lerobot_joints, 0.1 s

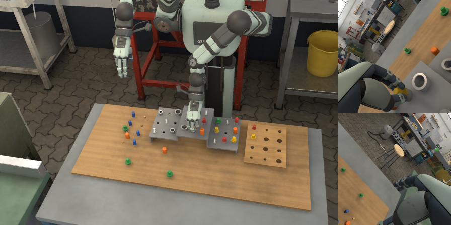R joints 169 -15 -32 103 -39 -30 9, 500 -253 1252, 0 0 -100, 100 0 0, 81, tips 13 -10 103, 20 87 105, 5 89 105, -8 33 57. L joints 126 -11 45 104 50 14 20, 505 -12 967, 7 4 -100, -100 0 -7, 6, tips 12 -28 104, 20 -45 105, 5 -48 105, -8 -35 49. Torso joints 773. Base. Camera 1514 213 2103, -67 -21 -71, -23 97 -7
{"right_j1.pos": 168.7, "right_j2.pos": -15.0, "right_j3.pos": -31.8, "right_j4.pos": 102.9, "right_j5.pos": -38.5, "right_j6.pos": -30.3, "right_j7.pos": 9.4, "right_grip.pos": 100, "right_thumb_x.pos": 12.7, "right_thumb_y.pos": -10.2, "right_thumb_z.pos": 103.4, "right_index_x.pos": 19.8, "right_index_y.pos": 87.5, "right_index_z.pos": 104.7, "right_middle_x.pos": 5.2, "right_middle_y.pos": 89.1, "right_middle_z.pos": 105.3, "right_ring_x.pos": -8.4, "right_ring_y.pos": 33.3, "right_ring_z.pos": 56.6, "left_j1.pos": 126.0, "left_j2.pos": -10.9, "left_j3.pos": 45.3, "left_j4.pos": 103.5, "left_j5.pos": 49.7, "left_j6.pos": 13.7, "left_j7.pos": 20.3, "left_grip.pos": 7, "left_thumb_x.pos": 11.6, "left_thumb_y.pos": -27.9, "left_thumb_z.pos": 104.3, "left_index_x.pos": 19.8, "left_index_y.pos": -44.6, "left_index_z.pos": 104.5, "left_middle_x.pos": 4.9, "left_middle_y.pos": -48.1, "left_middle_z.pos": 104.7, "left_ring_x.pos": -8.2, "left_ring_y.pos": -35.0, "left_ring_z.pos": 48.9, "t1.pos": 772.6, "forward.pos": 0.0, "left.pos": 0.0, "turn_left.pos": 0.0}

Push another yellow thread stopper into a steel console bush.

{"right_j1.pos": 167.9, "right_j2.pos": -16.7, "right_j3.pos": -32.0, "right_j4.pos": 106.5, "right_j5.pos": -36.3, "right_j6.pos": -26.8, "right_j7.pos": 10.4, "right_grip.pos": 84, "right_thumb_x.pos": 12.6, "right_thumb_y.pos": -0.2, "right_thumb_z.pos": 104.4, "right_index_x.pos": 19.8, "right_index_y.pos": 75.5, "right_index_z.pos": 105.7, "right_middle_x.pos": 5.2, "right_middle_y.pos": 79.1, "right_middle_z.pos": 105.3, "right_ring_x.pos": -8.4, "right_ring_y.pos": 33.5, "right_ring_z.pos": 55.8, "left_j1.pos": 126.3, "left_j2.pos": -10.7, "left_j3.pos": 45.4, "left_j4.pos": 103.9, "left_j5.pos": 49.6, "left_j6.pos": 13.0, "left_j7.pos": 20.0, "left_grip.pos": 8, "left_thumb_x.pos": 11.6, "left_thumb_y.pos": -26.9, "left_thumb_z.pos": 104.4, "left_index_x.pos": 19.8, "left_index_y.pos": -45.6, "left_index_z.pos": 104.5, "left_middle_x.pos": 4.9, "left_middle_y.pos": -49.1, "left_middle_z.pos": 104.7, "left_ring_x.pos": -8.3, "left_ring_y.pos": -35.0, "left_ring_z.pos": 49.5, "t1.pos": 771.8, "forward.pos": -0.1, "left.pos": 0.0, "turn_left.pos": 0.0}
